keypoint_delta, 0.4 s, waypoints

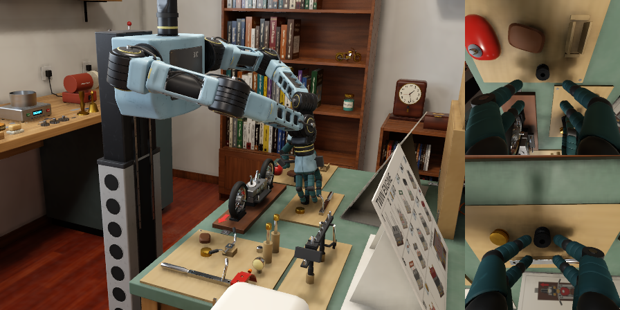R 253 535 1329, 19 98 -9, 41 0 91, 32, tips 19 -24 131, 19 24 131, -19 24 131, -19 -24 131. L 233 500 1512, -8 98 -19, 91 0 -41, 59, tips 19 37 131, 19 -38 131, -19 -37 131, -19 37 131. Base. Camera 1370, 1 29 96, 100 -2 0

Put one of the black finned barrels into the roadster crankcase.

R500501500506500509497500490t500505500i500494500m500494500r500506500 L500500500504500498496500502t500501500m500499500r500500500 B500500500
